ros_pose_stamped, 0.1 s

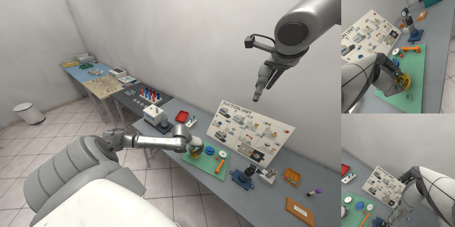R 619 56 530, 0 0 -100, 100 0 0, 104, tips 9 -10 133, 25 112 135, 7 113 135, -11 113 131. L 525 195 68, 0 0 -100, -77 64 0, 21, tips 15 -31 134, 26 -69 136, 7 -67 135, -11 -45 62. Base. Camera 121 57 741, 58 49 -65, 65 -76 0
right_pose: {position: {x: 0.6187, y: 0.0559, z: 0.5296}, orientation: {x: -0.707, y: -0.707, z: 0.002, w: 0.000}}
right_gripper: {position: 0.1037}
right_thumb: {thumb_x: 0.0088, thumb_y: -0.0099, thumb_z: 0.1331}
right_index: {index_x: 0.0249, index_y: 0.1122, index_z: 0.1349}
right_middle: {middle_x: 0.0065, middle_y: 0.1127, middle_z: 0.1353}
right_ring: {ring_x: -0.0114, ring_y: 0.1131, ring_z: 0.1314}
left_pose: {position: {x: 0.5254, y: 0.1952, z: 0.0683}, orientation: {x: 0.424, y: -0.906, z: -0.001, w: 0.000}}
left_gripper: {position: 0.0209}
left_thumb: {thumb_x: 0.0153, thumb_y: -0.0309, thumb_z: 0.1340}
left_index: {index_x: 0.0259, index_y: -0.0691, index_z: 0.1359}
left_middle: {middle_x: 0.0070, middle_y: -0.0669, middle_z: 0.1345}
left_ring: {ring_x: -0.0112, ring_y: -0.0449, ring_z: 0.0619}
base: {forward: 0.0000, left: 0.0000, turn_left: 0.000}

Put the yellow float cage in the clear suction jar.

right_pose: {position: {x: 0.6185, y: 0.0559, z: 0.5298}, orientation: {x: -0.707, y: -0.707, z: 0.002, w: 0.000}}
left_pose: {position: {x: 0.5291, y: 0.2115, z: 0.0992}, orientation: {x: 0.444, y: -0.896, z: -0.001, w: 0.001}}
left_gripper: {position: 0.0063}
left_thumb: {thumb_x: 0.0163, thumb_y: -0.0439, thumb_z: 0.1310}
left_index: {index_x: 0.0247, index_y: -0.0614, index_z: 0.1339}
left_middle: {middle_x: 0.0068, middle_y: -0.0637, middle_z: 0.1337}
left_ring: {ring_x: -0.0111, ring_y: -0.0455, ring_z: 0.0607}
base: {forward: 0.0000, left: 0.0001, turn_left: 0.000}
